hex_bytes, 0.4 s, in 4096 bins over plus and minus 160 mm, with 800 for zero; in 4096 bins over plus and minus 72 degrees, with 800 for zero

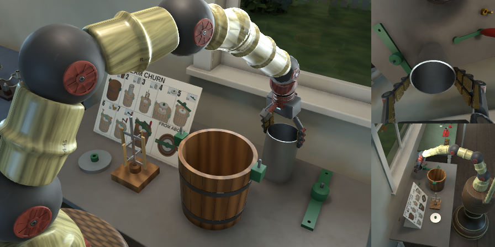R 338 644 884, 23 95 20, -66 0 76, 108. Base. Camera 809, 1 56 83, 100 -2 0

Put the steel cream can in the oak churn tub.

7FC7FA80180080080041C800800800
